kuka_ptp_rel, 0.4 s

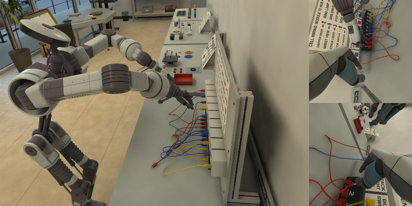R joints 129 11 -127 89 37 -16 33, 834 187 1007, 64 1 -77, 6 100 7, 9, tips 21 37 153, 23 79 155, 9 55 92. L joints 133 77 -118 126 41 -46 13, 688 371 1079, 49 42 -77, -70 71 -5, 9, tips 21 -37 153, 23 -79 155, 9 -54 93. Torso joints 483. Base. Camera 837 -1181 1830, -15 85 -50, 99 14 -6

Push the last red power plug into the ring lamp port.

R: PTP_REL {A1 -0.60, A2 5.86, A3 7.82, A4 10.38, A5 1.28, A6 -16.08, A7 -0.43}
R: GRIP(10.0)
L: PTP_REL {A1 -0.02, A2 0.05, A3 -0.02, A4 -0.03, A5 0.01, A6 0.07, A7 -0.04}
L: GRIP(9.8)
